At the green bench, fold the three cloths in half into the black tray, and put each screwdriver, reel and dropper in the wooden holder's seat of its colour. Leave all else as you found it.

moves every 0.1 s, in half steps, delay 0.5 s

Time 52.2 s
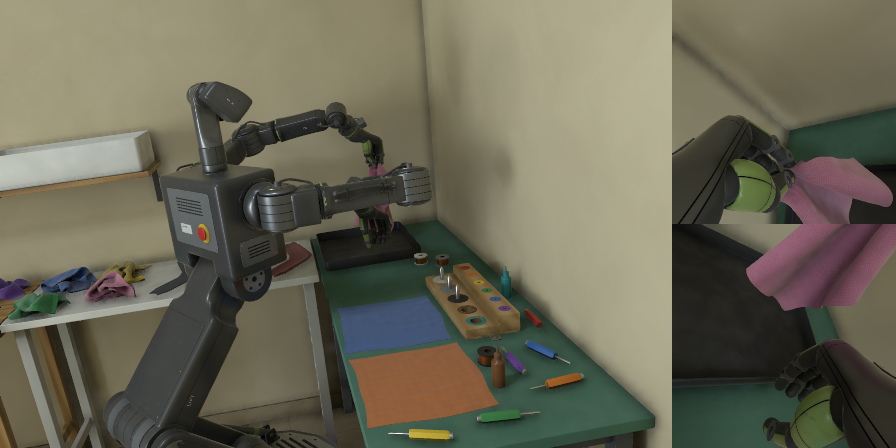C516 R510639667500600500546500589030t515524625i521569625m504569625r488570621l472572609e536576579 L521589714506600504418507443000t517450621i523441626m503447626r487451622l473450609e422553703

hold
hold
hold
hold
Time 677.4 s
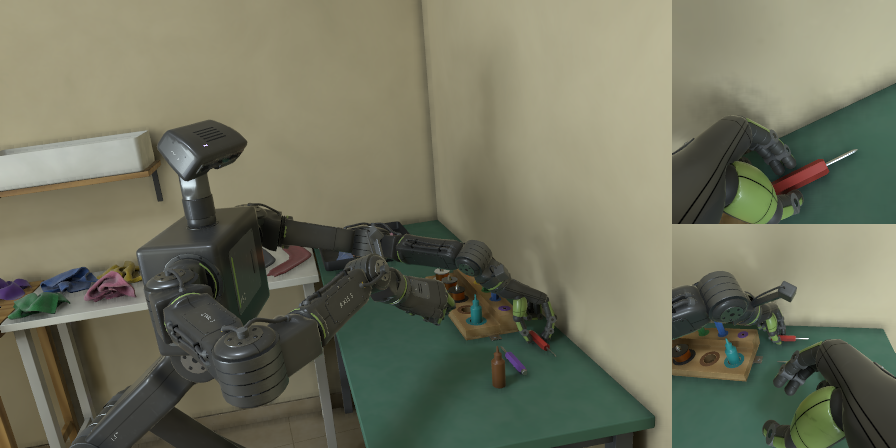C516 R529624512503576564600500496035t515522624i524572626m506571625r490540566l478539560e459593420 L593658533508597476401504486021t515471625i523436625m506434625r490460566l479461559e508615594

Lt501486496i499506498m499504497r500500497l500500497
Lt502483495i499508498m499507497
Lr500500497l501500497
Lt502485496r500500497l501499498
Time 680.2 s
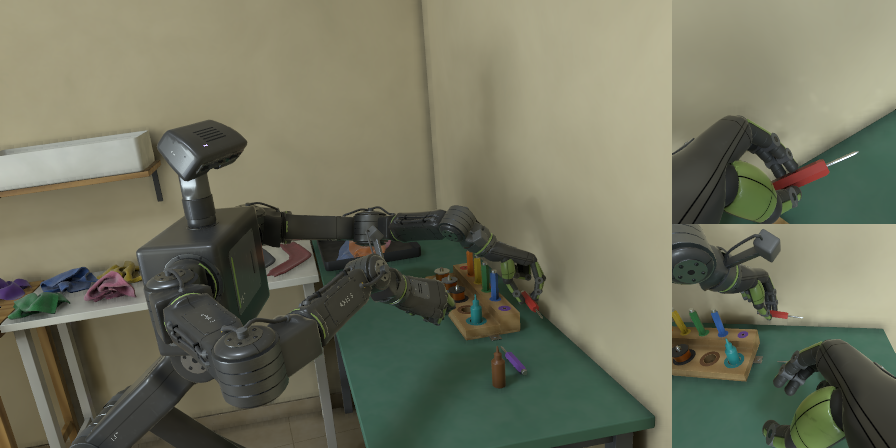C516 R529624512503576564600500496035t515522624i524572626m506571625r490540566l478539560e459593420 L589634538518597481402518496013t515467625i524440626m506439626r490458556l478458551e509607605

L480474536508520472500
L480476538510518474500
L482476540510518474500
L480478542512516474500
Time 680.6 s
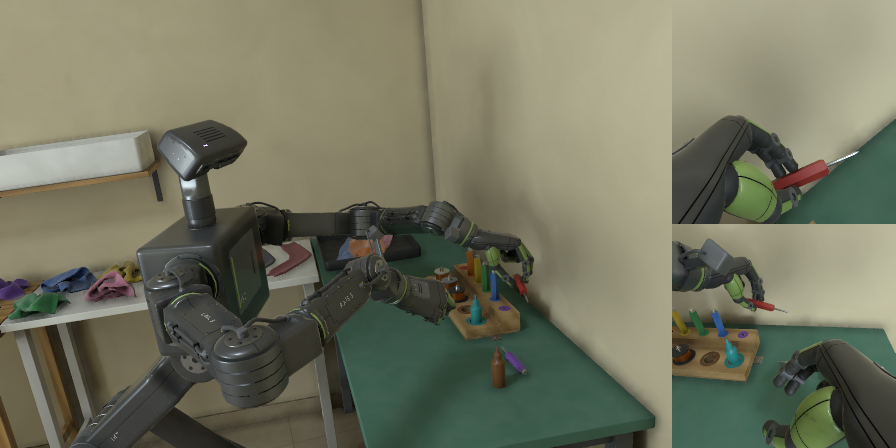C516 R529624512503576564600500496035t515522624i524572626m506571625r490540566l478539560e459593420 L586627545535592483408537513013t515467625i524440626m506439626r490458556l478458551e505608619

L480480546516516474500
L480480548516514474500
L480480548516514474500
L480480548518514474500e457486552
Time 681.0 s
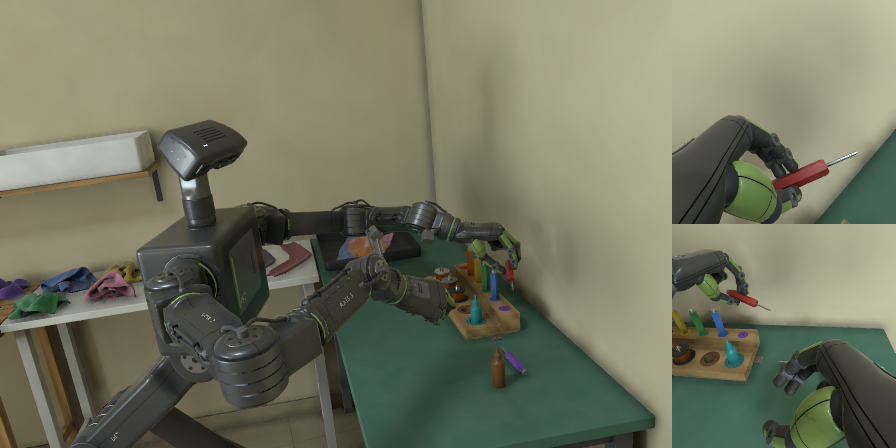C516 R529624512503576564600500496035t515522624i524572626m506571625r490540566l478539560e459593420 L583622552551584483421554528013t515467625i524440626m506439626r490458556l478458551e499609632

L481480550518514474500
L481482550518512474500
L481486552520512476500
L481486554522512476500
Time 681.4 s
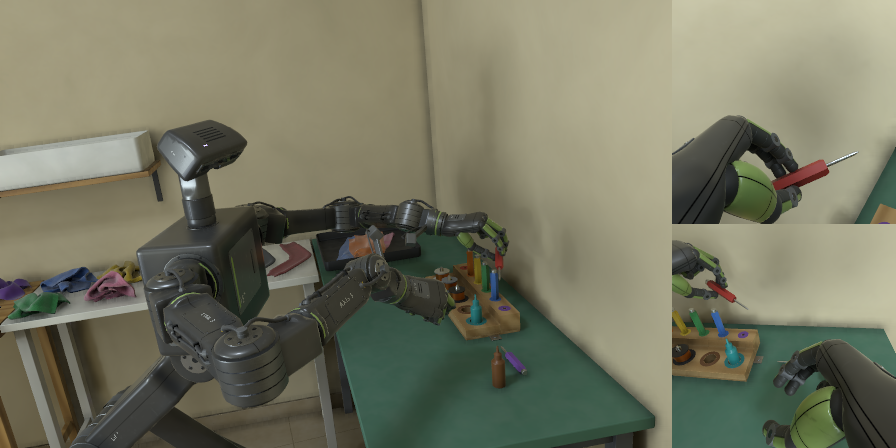C516 R529624512503576564600500496035t515522624i524572626m506571625r490540566l478539560e459593420 L579617562565574484437564544013t515467625i524440626m506439626r490458556l478458551e491609644

L481486554524510478500
L481488554526510478500
L483488556526510480500
L483490558526508480500
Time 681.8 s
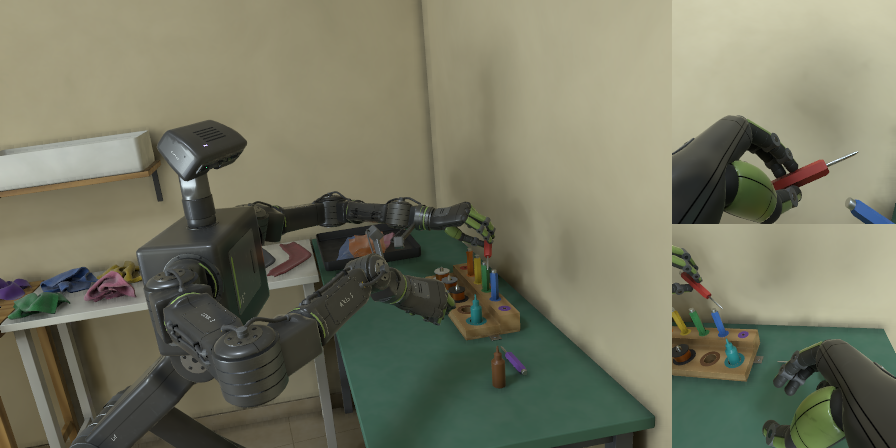C516 R529624512503576564600500496035t515522624i524572626m506571625r490540566l478539560e459593420 L575613574577562486456568558013t515467625i524440626m506439626r490458556l478458551e482606654

L483492560528508480500
L483494560528508482500
L485494560528508484500
L487496562530508486500
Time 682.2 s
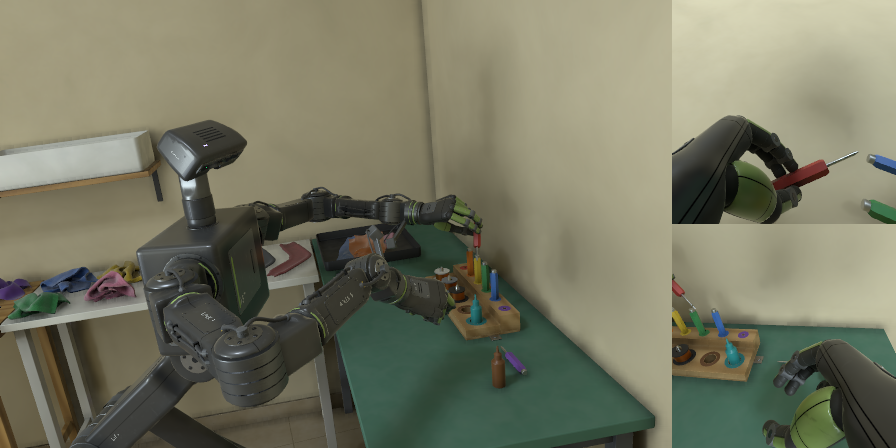C516 R529624512503577564600500496035t515522624i524572626m506571625r490540566l478539560e459593420 L572610586586550490473562573013t515467625i524440626m506439626r490458556l478458551e471603662

L491500562532506486500
L493506558530506488500
L497516554530508490500
L502524548530510492500
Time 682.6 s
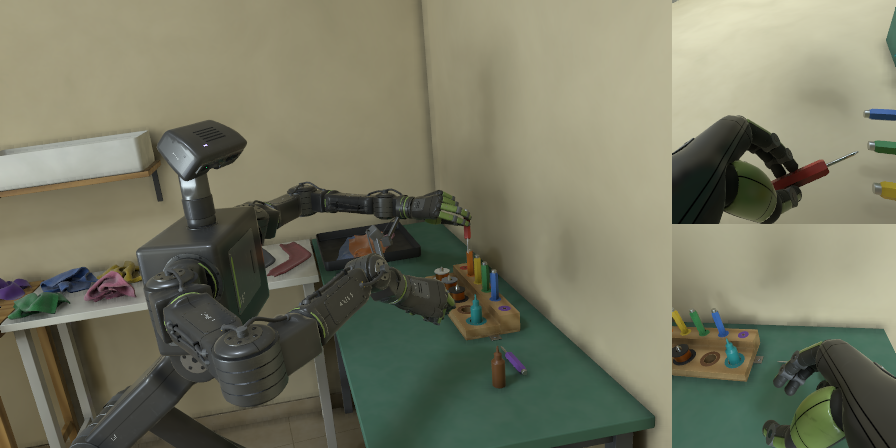C516 R529624512503577564600500496035t515522624i524572626m506571625r490540566l478539560e459593420 L568608599592538493487549586013t515467625i524440626m506439626r490458556l478458551e461599668

L508538536528510496500
L512550526522508496500
L512556512514504498500
L508552502510502500500
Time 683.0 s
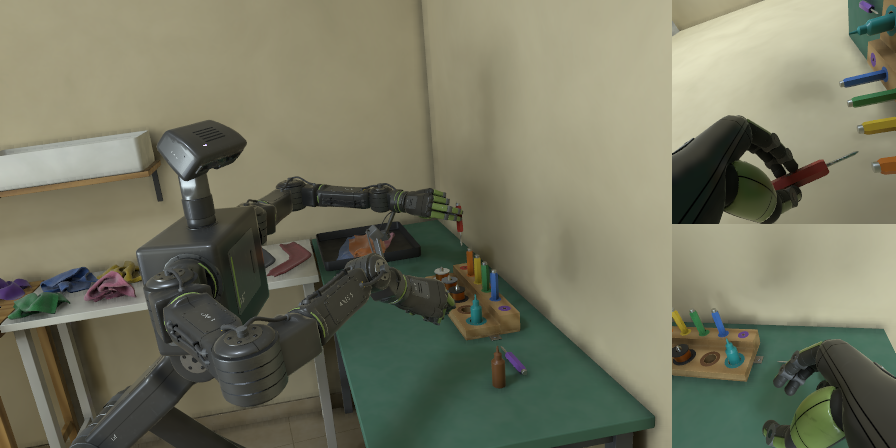C516 R529624512503577564600500496035t515522624i524572626m506571625r490540566l478539560e459593420 L566608613596529495496528596013t515467625i524440626m506439626r490458556l478458551e453595671

L504540498
L500526496
hold
L498500498
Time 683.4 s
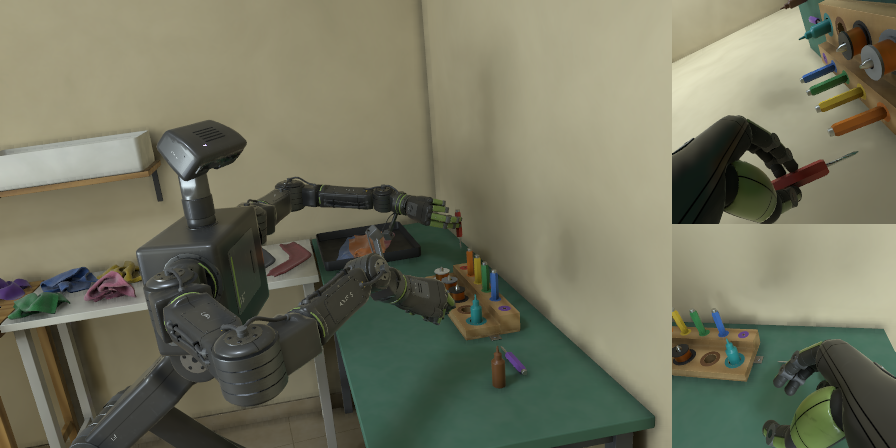C516 R529624512503577564600500496035t515522624i524572626m506571625r490540566l478539560e459593420 L568617622597525494504508600013t515467625i524440626m506439626r490458556l478458551e453595671

hold
hold
hold
hold
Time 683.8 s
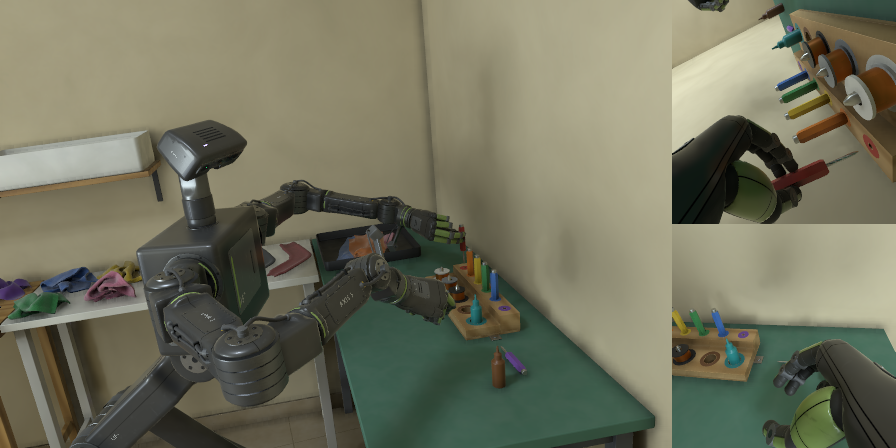C516 R529624512503577564600500496035t515522624i524572626m506571625r490540566l478539560e459593420 L570626622597525494505504600013t515467625i524440626m506439626r490458556l478458551e456597670

L496496496
L496494494
L498494496
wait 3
L498502500
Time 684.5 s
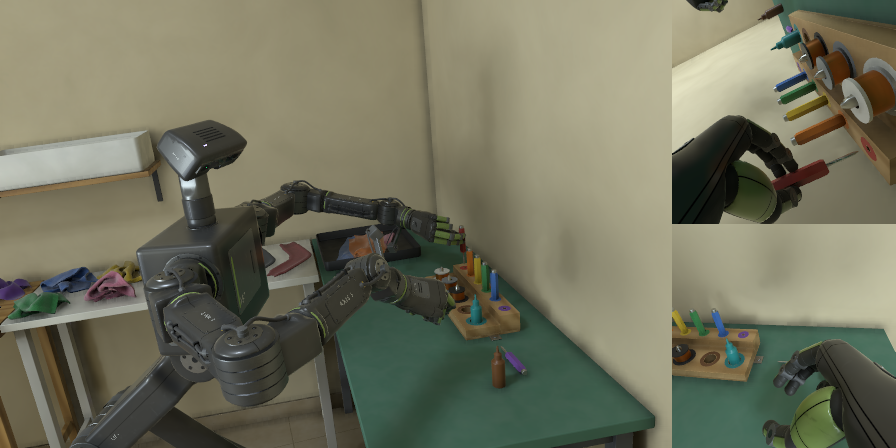C516 R529624512503577564600500496035t515522624i524572626m506571625r490540566l478539560e459593420 L570627622597525494505504600013t515467625i524440626m506439626r490458556l478458551e456597670

L498506502
L498506502
L498506500
L498506498
L498508498
L498508498
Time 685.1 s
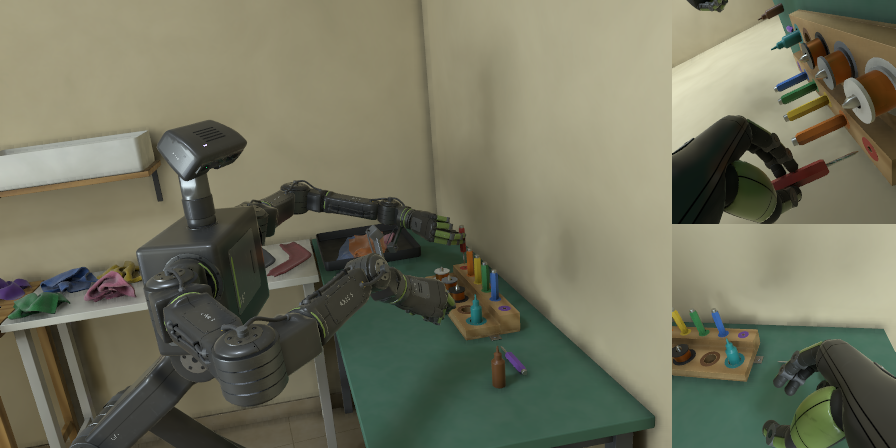C516 R529624512503577564600500496035t515522624i524572626m506571625r490540566l478539560e459593420 L570627622597525494505504600013t515467625i524440626m506439626r490458556l478458551e456597670

L498508498
L498508498
L498508498
L498508498
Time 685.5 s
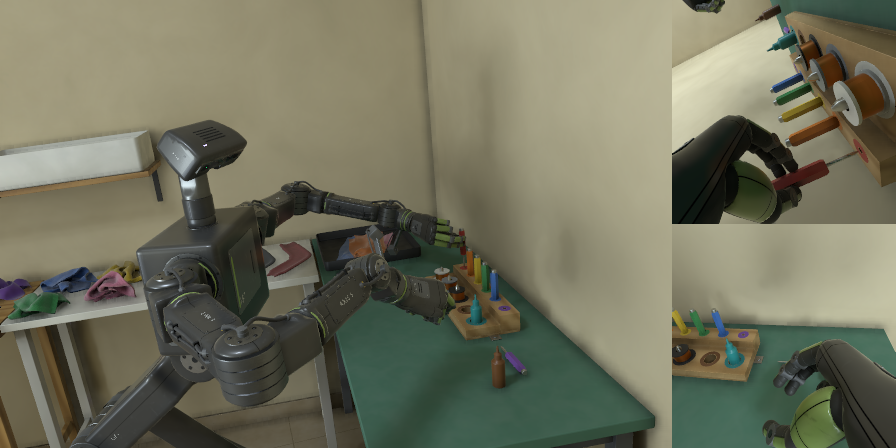C516 R529624512503577564600500496035t515522624i524572626m506571625r490540566l478539560e459593420 L570629623597525494505504600013t515467625i524440626m506439626r490458556l478458551e456598670

L498508498
L498508498t501485495m500506497r500499500
L498508498
L498508498
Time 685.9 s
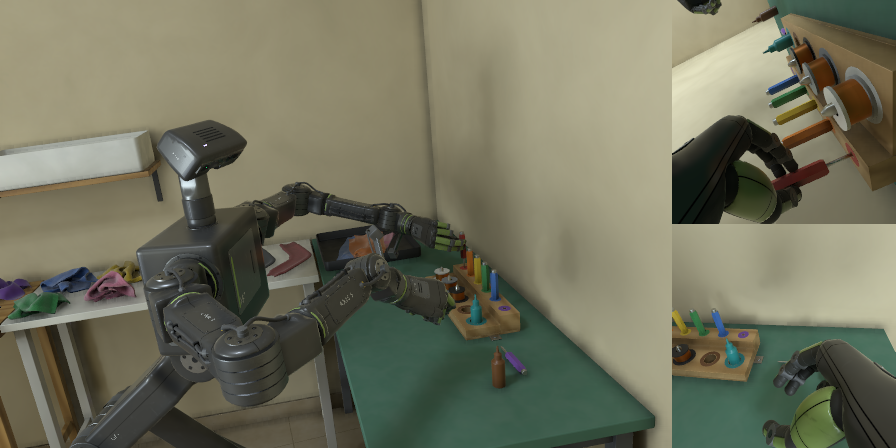C516 R529624512503577564600500496035t515522624i524572626m506571625r490540566l478539560e459593420 L570631622597525494505504600013t515467625i524440626m506439626r490458556l478458551e457599669

L498508498
L498508498
L498508500
L496508500
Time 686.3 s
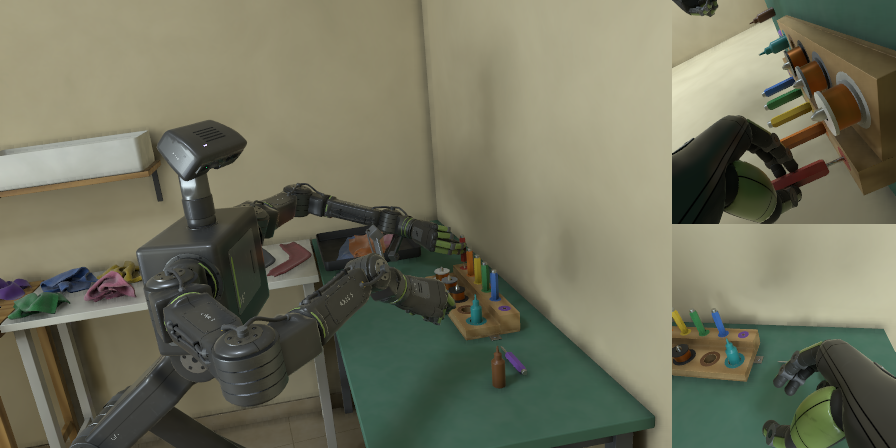C516 R529624512503577564600500496035t515522624i524572626m506571625r490540566l478539560e459593420 L570634622597525494505504600013t515467625i524440626m506439625r490458556l478458551e457599669

L496508498
L498506498
hold
L498498498
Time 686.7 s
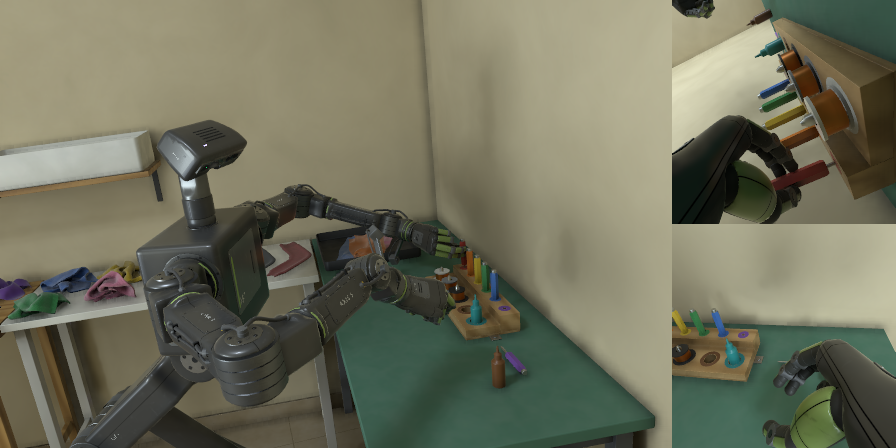C516 R529624512503577564600500496035t515522624i524572626m506571625r490540566l478539560e459593420 L570636622597525494505504600013t515467624i524440626m507439625r490457556l478458551e458600669

hold
hold
hold
hold
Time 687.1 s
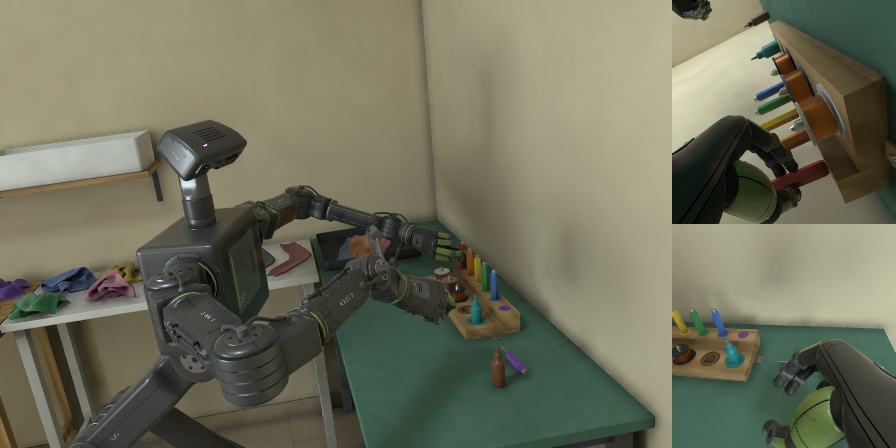C516 R529624512503577564600500496035t515522624i524572626m506571625r490540566l478539560e459593420 L570639622597525494505504600013t515467624i524440626m507439625r490457556l478458551e458601669

hold
L498500500
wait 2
L498498498
hold
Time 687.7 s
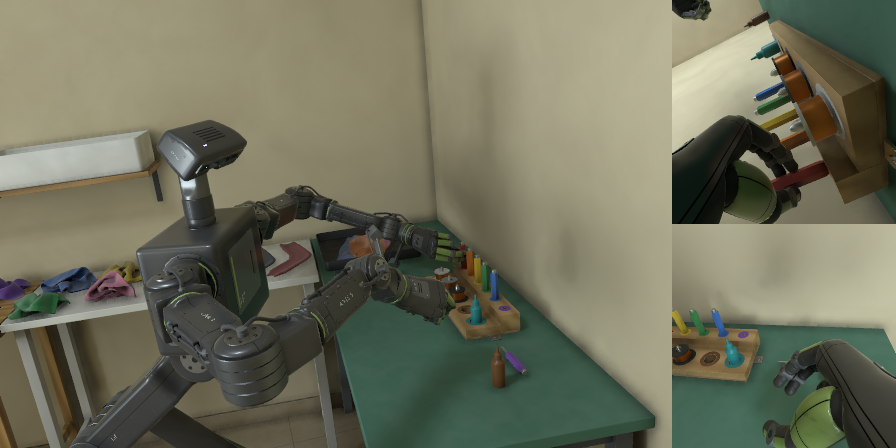C516 R529624512503577564600500496035t515522624i524572626m506571625r490540566l478539560e459593420 L570639622597525494505504600013t514467624i524440626m507439625r490457556l478458551e458601669

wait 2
Lt503485495
hold
Lt502489497i499506498m500505498
L500498500t500497499i500502499m500501499
Lt500501500i500499500m500499500
Lt500503500i500497500m500497500
Lt500505500i500494500m500495500
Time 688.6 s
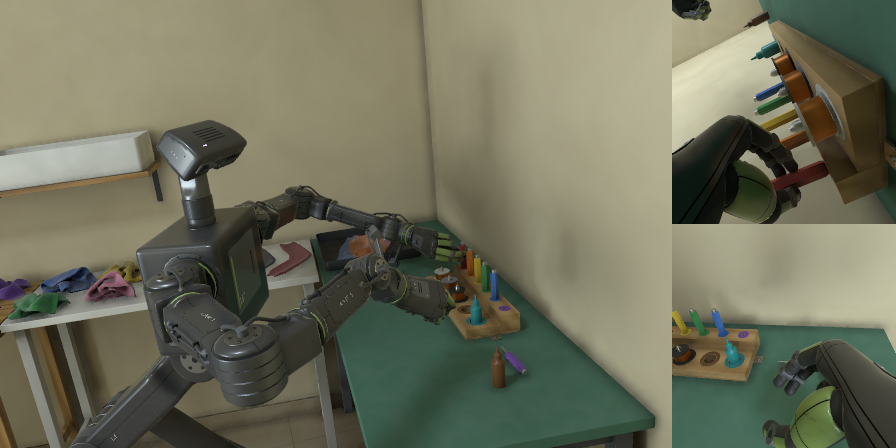C516 R529624512503577564600500496035t515522624i524572626m506571625r490540566l478539560e459593420 L570639622597525494505504600013t514467624i524441626m506439625r490457556l478458551e458601669

Lt501507500i500491500m500492500r500502504l500500503
Lt501505500i500494500m500496500r500501504l500501504
Lr500502507
Ll501502505
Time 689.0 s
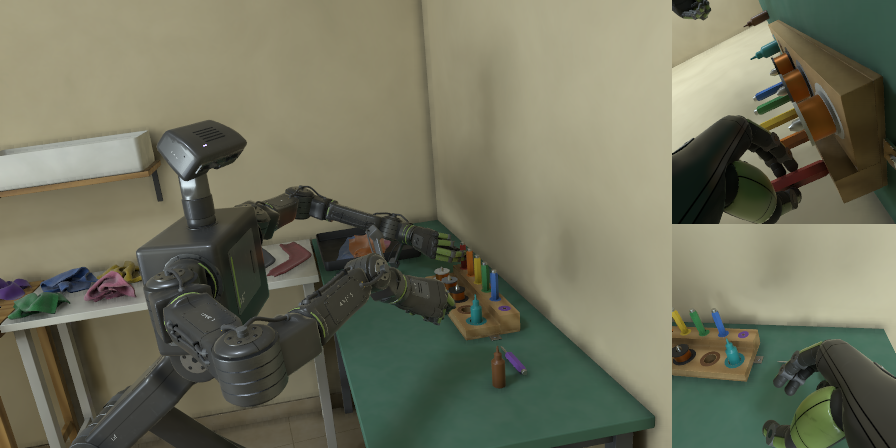C516 R529624512503577564600500496035t515522624i524572626m506571625r490540566l478539560e459593420 L570639622597525494505504600016t514469625i524439626m507438625r490457556l478458551e458601669

Lr500501505l501502503
Lr500500502l501501503
Lr500500501l500500502
Lt500499500
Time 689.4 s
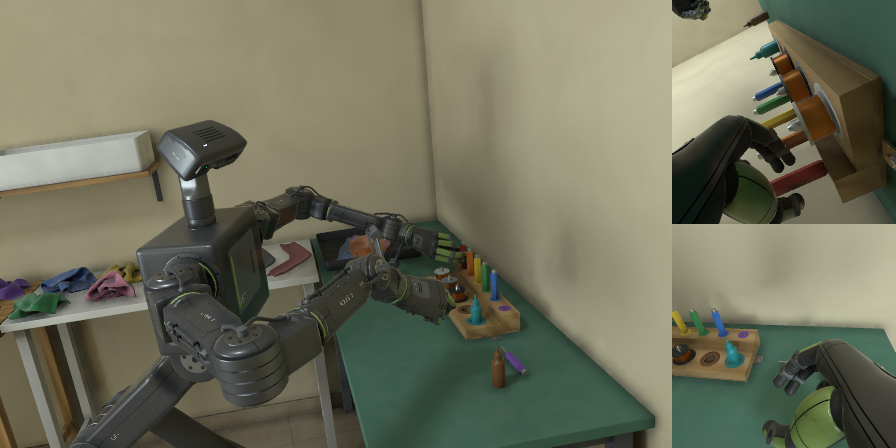C516 R529624512503577564600500496035t515522624i524572626m506571625r490540566l478539560e459593420 L570639623597525494505504600029t515475625i524431626m507431625r490459560l478459554e458601669

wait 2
L492494498
L484490498
L472482500
L464472500
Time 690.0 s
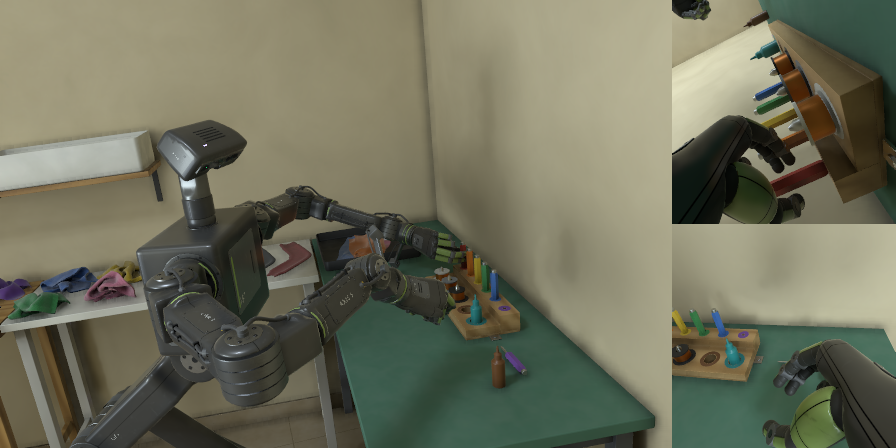C516 R529624512503577564600500496035t515522624i524572626m506571625r490540566l478539560e459593420 L570639622597525494505504600029t515475625i524431626m507431625r490460566l479461560e458601669

L462462494500502500500
L464456488
L470454480498502502500
L478454472498504504500
L486458462498506506500
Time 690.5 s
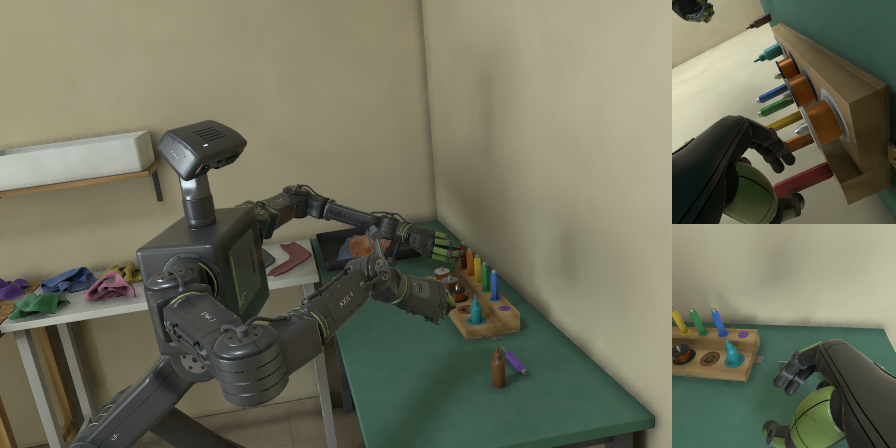C516 R529624512503577564600500496035t515522624i524572626m506571625r490540566l478539560e459593420 L567637623597525494505504600029t515475625i524431626m507431625r490460566l479461560e455599670

L490462456496508508500
L492466454496508508500
L494470458496506508500
L496478470498504506500
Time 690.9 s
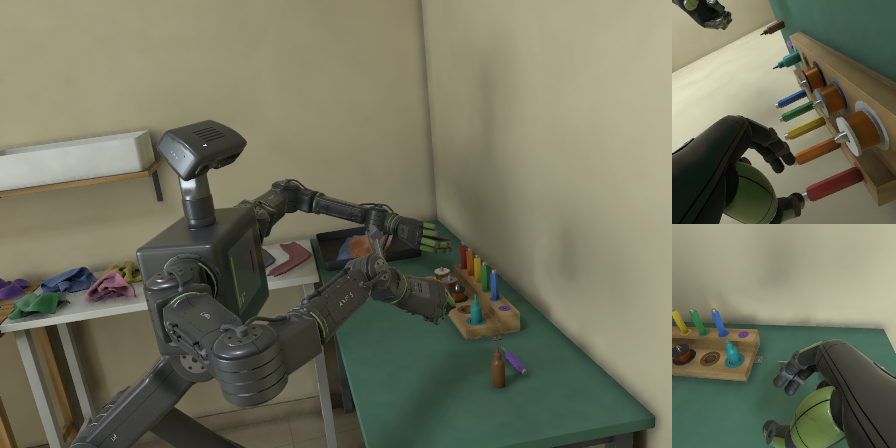C516 R529624512503577564600500496035t515522624i524572626m506571625r490540566l478539560e459593420 L559629620596526493506505600029t515475625i524431626m507431625r490460566l479461560e448595672

L498486482
L498494492498502502500
L498496496
L500498498500500500500
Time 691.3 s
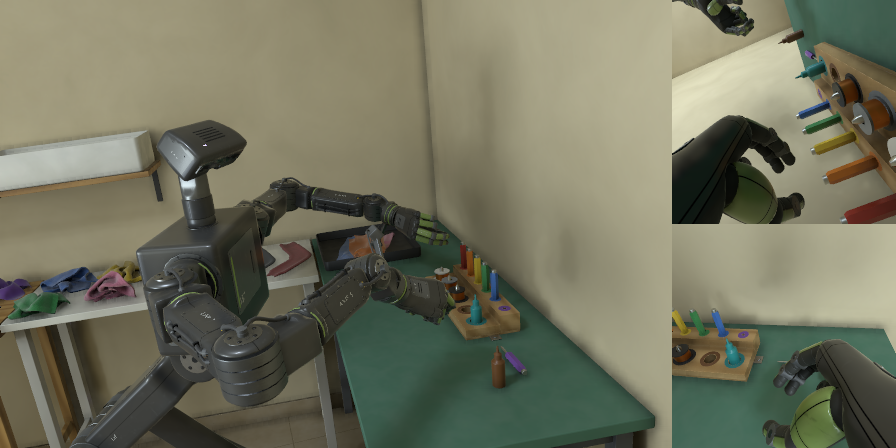C516 R529624512503577564600500496035t515522624i524572626m506571625r490540566l478539560e459593420 L557621611594531487511507599029t515475625i524431626m507431625r490460566l479461560e449595672

hold
L498498500
Rt500496500i500504500m500504500
R502498496498498498500
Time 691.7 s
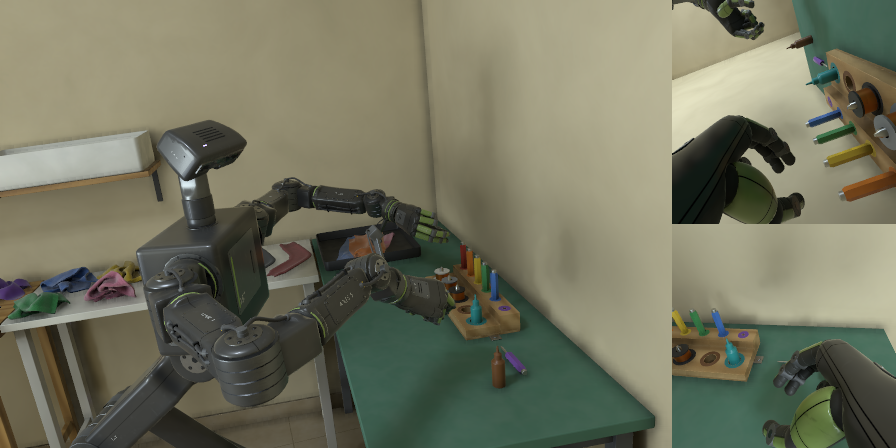C516 R529624512503577564600500496035t515522624i524572626m506571625r490540566l478539560e459593420 L557618607593534485513509599029t515475625i524431626m507431625r490460566l479461560e450595671

R508498494494496498500
R516500492490492496500t500499500
R524500488486488492500
R530502486480486490500
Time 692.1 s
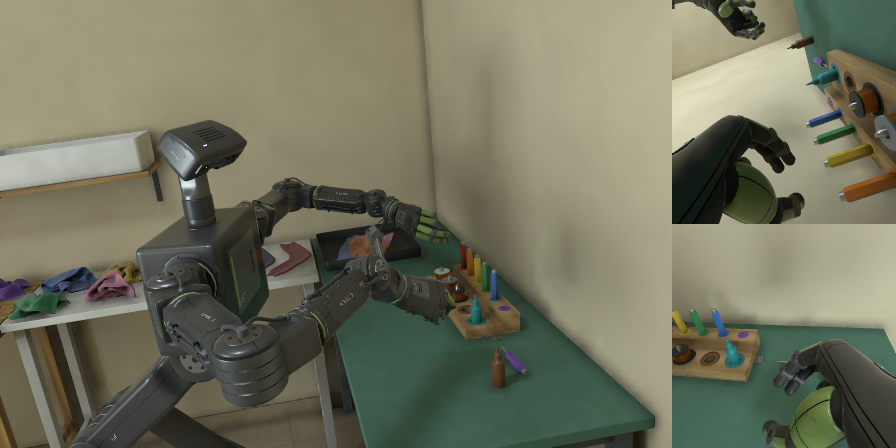C516 R529624512503577564600500496035t515522624i524572626m506571625r490540566l478539560e459593420 L557619607593534485513509599029t515475625i524431626m507431625r490460566l479461560e451595671

R534502484478484490500 L498496498
R534502484478482490500
R536502482476482488500
R534502482476484488500
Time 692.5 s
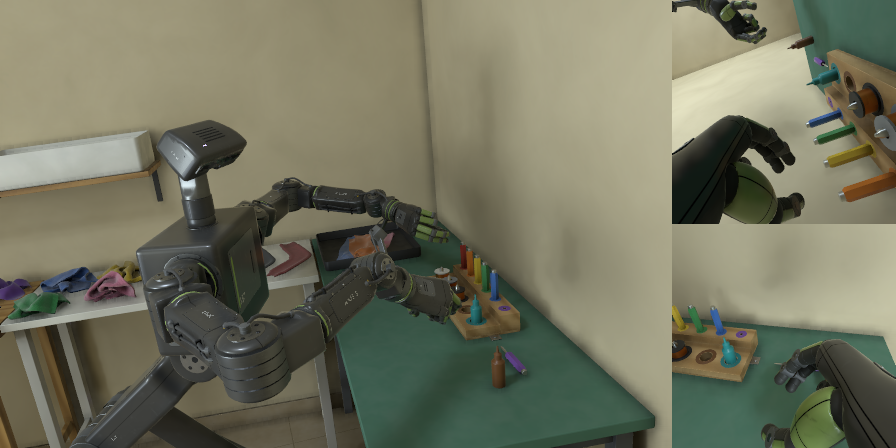C516 R532625511502580560600497501042t515518624i524575626m506575625r490540566l478539560e460592421 L557619607593534485513509599029t515475625i524431626m507431625r490460566l479461560e450595671

R534502482478484490500
R534502484478484490500
R534502484478484488500
R534502484478482488500e518490518
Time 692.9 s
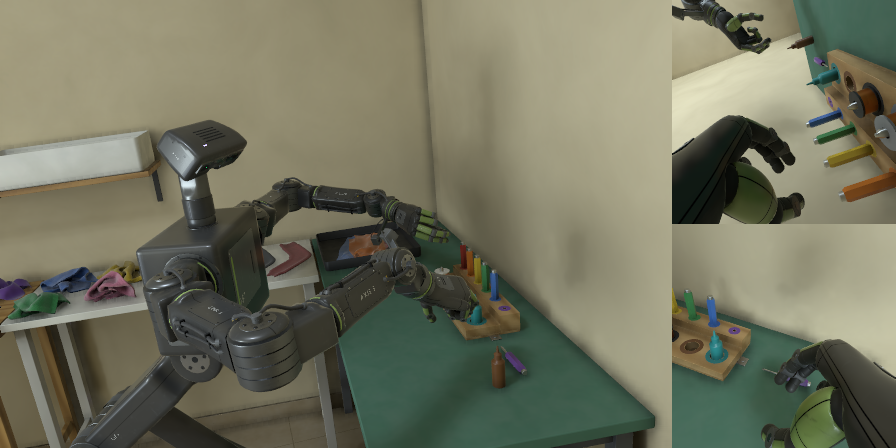C516 R540626507502589546598491515042t515518624i524575626m506575625r490540566l478539560e464590424 L557618607593534485513509599029t515475625i524431626m507431625r490460566l479461560e450595671

R532506484476482488500e518488520
R530512486476484488500
R526516488478484490500
R524514490480484490500
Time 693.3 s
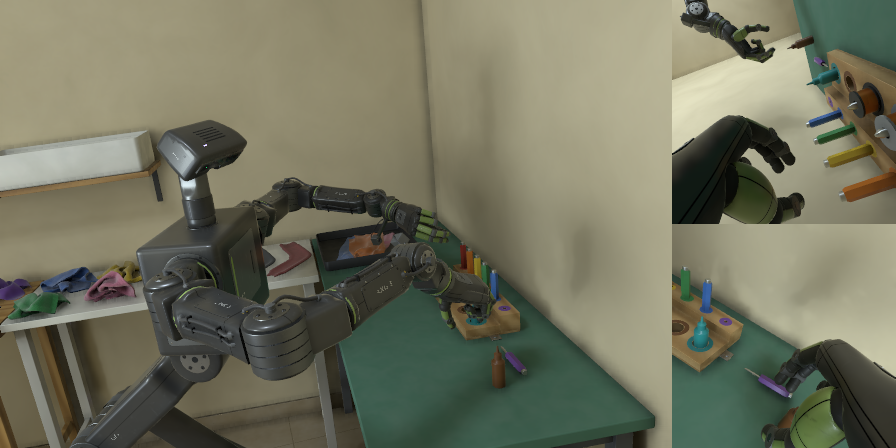C516 R548627503504595530595487529042t515518624i524575626m506575625r490540566l478539560e469589428 L557618607593534485513509599029t515475625i524431626m507431625r490460566l479461560e450595671

R518516492484486492500
R512512494488492494500
R506506494492496496500
R502502496
